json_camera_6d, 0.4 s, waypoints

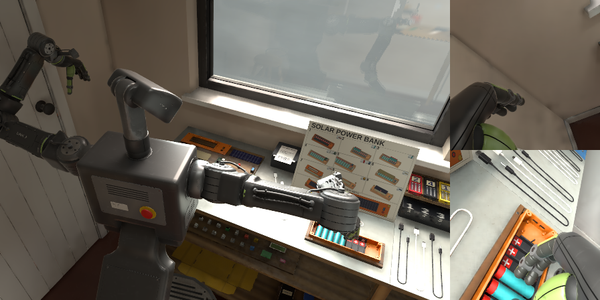R 420 298 1189, -11 76 65, 89 36 -27, 23, tips 15 28 124, 24 66 126, 6 66 125, -10 40 66, -21 39 60. L -574 -256 1291, -3 79 62, -24 59 -77, 96, tips 15 12 123, 21 -106 124, 4 -106 125, -13 -107 122, -28 -104 102. Base. Camera 1006, 3 -79 -62
{"right": {"position": [0.420, 0.298, 1.189], "rotation": [0.433, -0.548, 0.716, 0.895, 0.358, -0.268], "gripper": 0.023, "thumb": [0.015, 0.028, 0.124], "index": [0.024, 0.066, 0.126], "middle": [0.006, 0.066, 0.125], "ring": [-0.010, 0.040, 0.066], "little": [-0.021, 0.039, 0.060]}, "left": {"position": [-0.574, -0.256, 1.291], "rotation": [0.970, 0.168, -0.173, -0.240, 0.594, -0.768], "gripper": 0.096, "thumb": [0.015, 0.012, 0.123], "index": [0.021, -0.106, 0.124], "middle": [0.004, -0.106, 0.125], "ring": [-0.013, -0.107, 0.122], "little": [-0.028, -0.104, 0.102]}, "base": [0.000, 0.000, 0.000]}

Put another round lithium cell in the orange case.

{"right": {"position": [0.409, 0.275, 1.185], "rotation": [0.370, -0.570, 0.734, 0.923, 0.313, -0.222], "gripper": 0.024, "thumb": [0.015, 0.028, 0.124], "index": [0.024, 0.065, 0.126], "middle": [0.007, 0.066, 0.125], "ring": [-0.010, 0.040, 0.066], "little": [-0.021, 0.039, 0.060]}, "left": {"position": [-0.575, -0.256, 1.291], "rotation": [0.970, 0.167, -0.174, -0.240, 0.595, -0.767], "gripper": 0.096, "thumb": [0.015, 0.012, 0.123], "index": [0.021, -0.106, 0.124], "middle": [0.004, -0.106, 0.125], "ring": [-0.013, -0.107, 0.122], "little": [-0.028, -0.104, 0.102]}, "base": [0.000, 0.000, 0.000]}
